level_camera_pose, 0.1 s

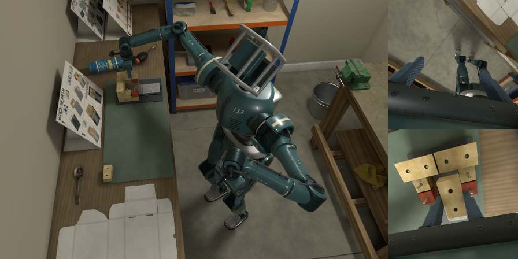R -346 1329 1381, -1 100 0, -12 0 99, 38. L 146 1101 541, 0 100 0, -56 0 83, 110. Base. Camera 1478, 2 80 59, 100 -2 0
R414832595499600500488500599038 L537775385500600500444500583110 B500500500

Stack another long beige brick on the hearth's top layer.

R412832603499600501487499599028
